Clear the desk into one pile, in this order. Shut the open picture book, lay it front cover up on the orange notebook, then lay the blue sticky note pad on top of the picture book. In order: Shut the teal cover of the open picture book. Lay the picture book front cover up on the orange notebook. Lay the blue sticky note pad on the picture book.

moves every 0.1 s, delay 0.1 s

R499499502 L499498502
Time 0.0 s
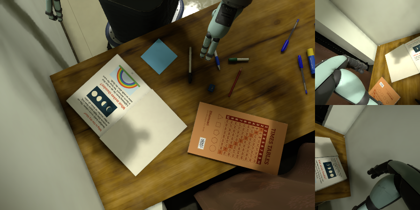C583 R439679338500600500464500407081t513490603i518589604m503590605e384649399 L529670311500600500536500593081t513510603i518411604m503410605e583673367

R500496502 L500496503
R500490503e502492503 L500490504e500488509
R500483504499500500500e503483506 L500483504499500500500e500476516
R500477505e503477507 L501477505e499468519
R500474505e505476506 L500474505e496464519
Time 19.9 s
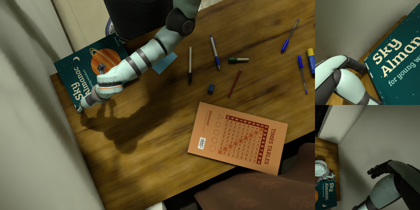C583 R439641338500600500464500407081t513490603i518589604m503590605e390609409 L436768285499600499587501549081t514509604i518413605m504413605e515719341

L492487511499506498500t499489501i500507500m500508500
L498477505498508495500t499486501i500510500m500512500
L500475510496512491500t499489500m500512500
L500479520494517487500t500491499i500509499m500512500
L500487529492520485500t500495500i500506500m500507500
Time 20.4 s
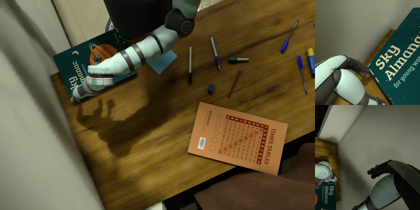C583 R438641338500600500464500407081t513490603i518589604m503590605e390609409 L434760291509599493594494533057t513495605i518424605m504425605e514717340

L499494536492520484500t501483498i500513499m500507499
L498497539492520484500t500498500i500502500m500502500
L499497539492521484500t500498500i500502500m500502500
L499498539493521483500i500500501m500501500
L499499540493521483500i500502500m500502500
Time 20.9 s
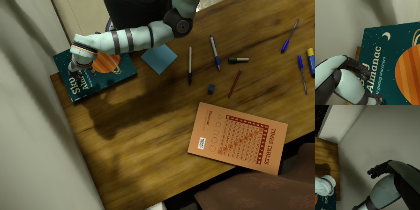C583 R438641338500600500464500407081t513490603i518589604m503590605e390609409 L434757310531590470595468499042t513487605i518432605m504432605e513716339

L499498540493520484500
L500498540492520484500
L500499539492521484500
L500499539492521484500
L501499539492520483500
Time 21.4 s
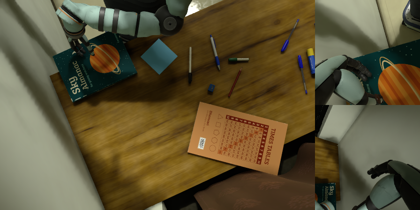C583 R438641338500600500464500407081t513490603i518589604m503590605e390609409 L434757330539573443574439472040t513487605i518434605m504434605e506715341

L501499539493520483500
L501502535493520484500
L501506529493520484500
L501512521492520484500
L502518513492520484500
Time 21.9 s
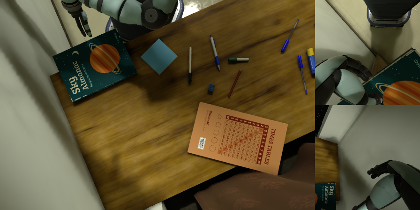C583 R438641339500600500464500407081t513490603i518589604m503590605e390609409 L434758347531551420538416461040t513487605i518434605m504434605e495713345

L502523507493521485500
L502523503493519486500
L502514502496512491500
L502504502499504497500
hold
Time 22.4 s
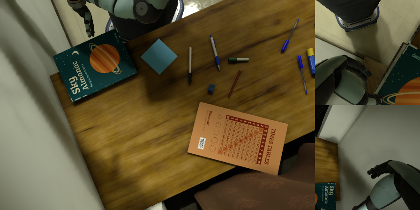C583 R438641338500600500464500407081t513490603i518589604m503590605e390609409 L434768349515536408505407465040t513487605i518434605m504434605e490716351

L501498500
hold
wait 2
L502499500
hold
hold
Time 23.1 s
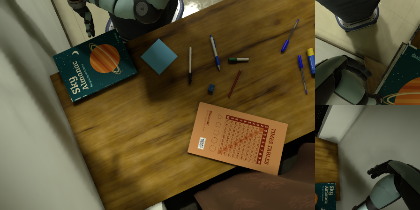C583 R438641338500600500464500407081t513490603i518589604m503590605e390609409 L434768349515536408506407465040t513487605i518434605m504434605e490717351

hold
L502499492496500500500t500495500i500504500m500505500
L503501482491500500500t500494499m500502500
L504502479489500500500t500498500i500502500
L505501479490500500500t500497500i500502500m500501500
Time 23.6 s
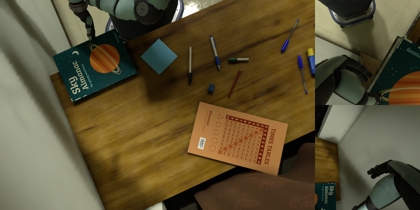C583 R438641339500600500464500407081t513490603i518589604m503590605e390609409 L435769344515528405505404473033t513483604i518437605m504437605e490716350

L505501479490500500500t501489498i500508499m500505499
L504501480490500500500t500498500i500502500m500501500
L502500488494500500500t500502500m500501500
L501499497i500497501
Li500498500
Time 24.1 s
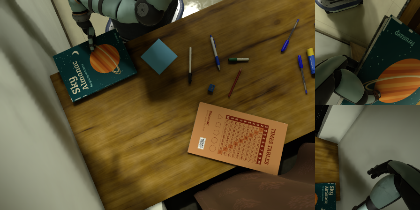C583 R438641338500600500464500407081t513490603i518589604m503590605e390609409 L436769334516514402505401487028t513480604i518440605m504439605e491716349

Lt500498500i500503500m500502500
Lt500495500i500506500m500504500
Li500505500m500504500
Lt500496500i500505500m500504500
Lt500496500i500506500m500504500
Lm500504500
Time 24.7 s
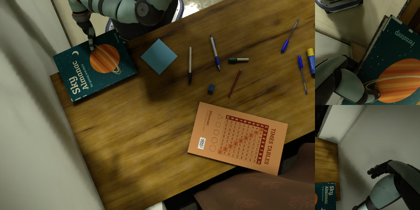C583 R438641338500600500464500407081t513490603i518589604m503590605e390609409 L436769334515514402505401487021t513478604i518445605m504443605e491716349

Lt499496500i500506500m500504500
Lt499502500i500500499m500504500
Li500500499m500502500
Lt501491497i500509497m500502499
Lt502481494i499515495m500505497
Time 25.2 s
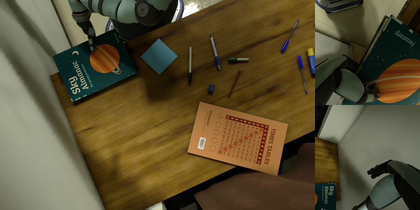C583 R438641338500600500464500407081t513490603i518589604m503590605e390609409 L436770334515514402505401487018t513478605i518447605m504447605e491716349

Lt503475490i499519493m500507496
L501497501t502476491m500507497
L501495501
L501491501t502478492
L501484501
L501478501499501500500
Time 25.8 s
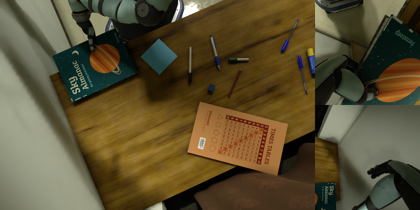C583 R438641338500600500464500407081t513490603i518589604m503590605e390609409 L436768334515514402505401487014t513474604i519448606m504447605e492715349

L502471501
L504466500499501500500
L509465497499502500500
L515467493499503500500e514480480
L524474489499504500500e520475476
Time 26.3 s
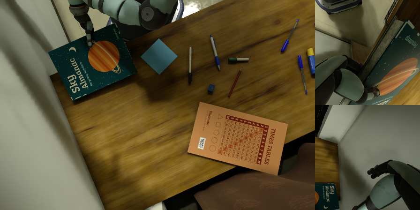C583 R438641338500600500464500407081t513490603i518589604m503590605e390609409 L438753334513514402506401486014t513475605i519449605m504448604e495710343

L532481485499504500500e530479476
L540489481499504500500
L546495478498505500500
L549497477498506501500t503476490m500505499
L549497476499505501500e562494492
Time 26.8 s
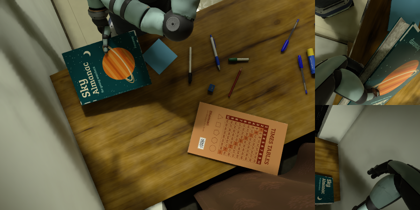C583 R438641338500600500464500407081t513490603i518589604m503590605e390609409 L456745325503515401505401485014t513476605i519450605m504448604e515701331

L549498477499505500500e563491497
L548498477498506500500
L547497477498506500500
L547497477498505500500
L548497477498505500500
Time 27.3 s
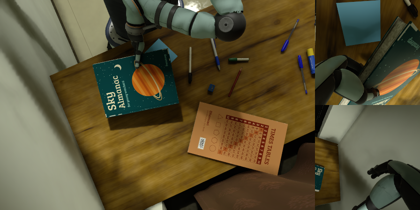C583 R439641338500600500464500407081t513490603i518589604m503590605e390609409 L482745311491515401505401485014t513475604i519449605m504448604e549694330

L548497477498505500500
L548497478499506500500
L548497478499506501500
L547496477499506501500
L547497477499506500500
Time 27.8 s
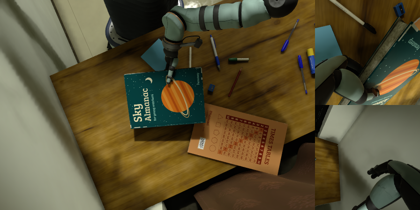C583 R439641338500600500464500407081t513490603i518589604m503590605e390609409 L508745298481514403504401485014t513475604i519449605m504448605e577678342

L547497478499505500500
L547496478499505501500
L547496477499506501500
L547497478499506501500
L547497478499506501500
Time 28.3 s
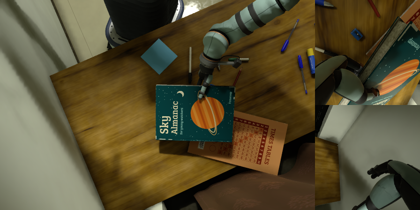C583 R439641338500600500464500407081t513490603i518589604m503590605e390609409 L535745285469514406503401484014t513475604i519449605m504448605e590667356

L546496478499506501500
L546496477499506501500
L546496477499505501500
L543495479499505500500
L538495481499504500500
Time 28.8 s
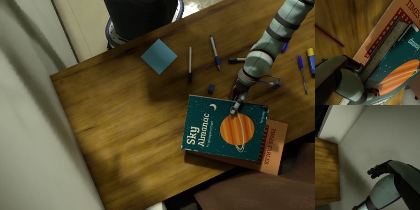C583 R439641338500600500464500407081t513490603i518589604m503590605e390609409 L561745272458514410502401484014t513475604i519449605m504448605e592665360

L531495485499503501500
L524495489499503501500
L516496493
L509496496498501501500
hold
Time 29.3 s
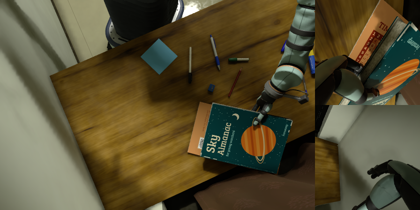C583 R439641338500600500464500407081t513490603i518589604m503590605e390609409 L577745264452514413502401483014t513475604i519449605m504448605e591670357

hold
hold
hold
Lt504476490i498518492m500504499
hold
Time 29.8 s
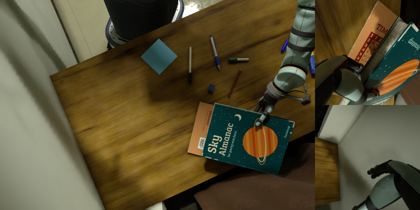C583 R439641338500600500464500407081t513490603i518589604m503590605e390609409 L578745263452513414502401484014t513475604i519449605m504448605e591671357

L498496502
L497495502
hold
hold
hold
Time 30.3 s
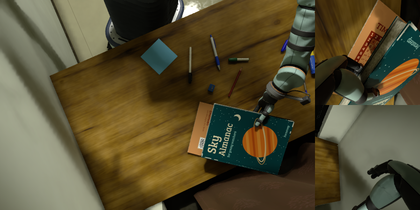C583 R439641338500600500464500407081t513490603i518589604m503590605e390609409 L577745263452513413502401484014t513475604i519449605m504448605e591671357

L499503501501500501500
L499509501503500502500
L499511501504500502500
L500511502505500502500
L500511502505500502500
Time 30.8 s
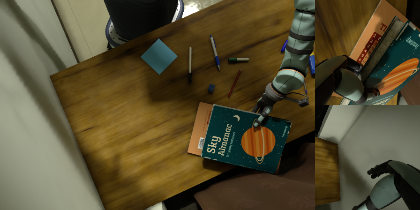C583 R439641338500600500464500407081t513490603i518589604m503590605e390609409 L577749263451516414504402479014t513475604i519449605m504448605e590673355

L499511501505500501500t502481493i498514494m500503499
L499505501t501493499i499505499m500501500
Lt501501500i500499500m500499500
L499497502t501502500i501499500
Lt501502500i501499500m500499500
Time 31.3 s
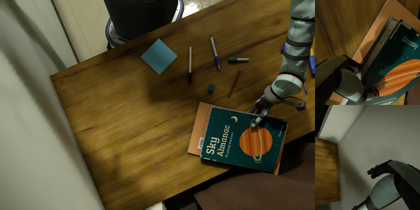C583 R439641338500600500464500407081t513490603i518589604m503590605e390609409 L577754263451522416505404472016t512476605i518448606m504446605e588677352

Lt500503500i500499500m500499500
Lt500504500i500498499m500497499
Li500498499
hold
hold
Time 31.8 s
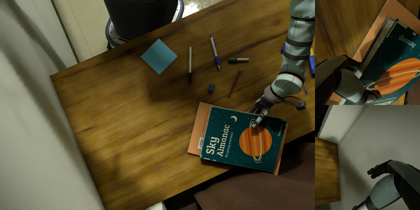C583 R439641338500600500464500407081t513490603i518589604m503590605e390609409 L577755263451522416505404472026t513480605i519442606m504441605e588677352

L499497502501500500500t500504500i500497499m500498499
L500495506506501496500t500506500i499494499m500494499
L500494510512502492500i499493499m500494499
L501494512515502490500t500503500i498496500m500496499
L501495511515502490500
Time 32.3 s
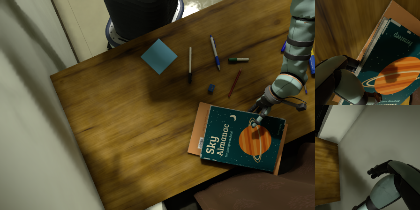C583 R439641338500600500464500407081t513490603i518589604m503590605e390609409 L578754265451532419499407463039t513485604i518434605m504433605e587673351

L501499510514502492500m500501500
L501504509513501493500i500503500m500503500
L501508507512501494500i500504500m500504500
L500512506511501496500i500505500m500505500
L501512507509500497500i500505500
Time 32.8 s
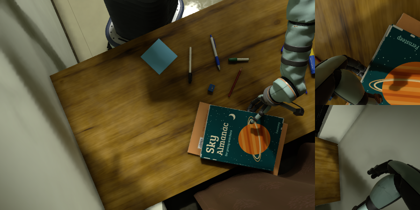C583 R439641338500600500464500407081t513490603i518589604m503590605e390609409 L579757270456558432485420441041t512486604i517432605m504431605e581670346

L502510509507500498500m500504500
L502503514505500499500i500503500
L503495518m500503500
L503482519m500501500
L503473517i500499500
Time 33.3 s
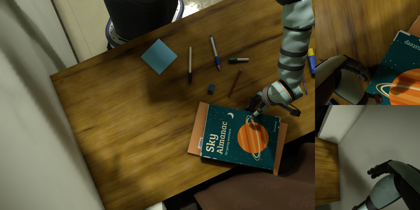C583 R439641338500600500464500407081t513490603i518589604m503590605e390609409 L580762275457567439483428433037t512486604i517437605m504436605e581671345

L502472512
L501477508
L500486505
hold
hold
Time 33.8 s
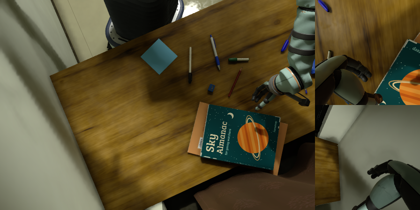C583 R439641338500600500464500407081t513490603i518589604m503590605e390609409 L582751281458567439483428433037t512486604i517436605m504436605e586662352

hold
L492493504502502497500t500503500i500497500m500497500
L483489509504504494500t500508500i500491500m500491500
L469491516507506492500t500514500i500486500m500486500
L455495521509507490500m500488500
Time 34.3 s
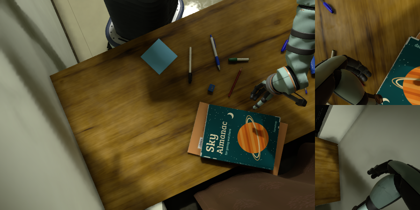C583 R439641338500600500464500407081t513490603i518589604m503590605e390609409 L578749283459571443478431431042t512488604i517433605m504433605e586659353

L450497524509508489500e492495492
L449497524509508489500
L450497524510508490500
L450497524510508490500
L450497525510508490500
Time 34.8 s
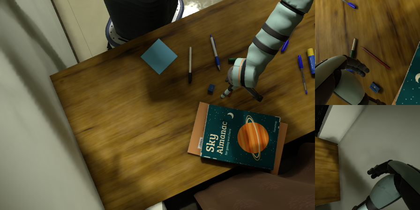C583 R439641338500600500464500407081t513490603i518589604m503590605e390609409 L553748295467586461456450426065t512500604i517422605m504422605e581655348

L449497525510508490500
L449498524509509489500e459496473
L449498524509509489500e453498473
L451499524510508490500e450500476
L454503523510508490500e450507479
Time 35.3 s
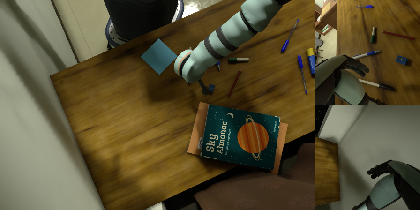C583 R439641338500600500464500407081t513490603i518589604m503590605e390609409 L526748308482597481436474428066t512500604i517422605m504422605e561653334

L466515516509508490500e450517481
L479528510508507491500
L490531505507506493500
L497527502505504495500
L500514501502502497500
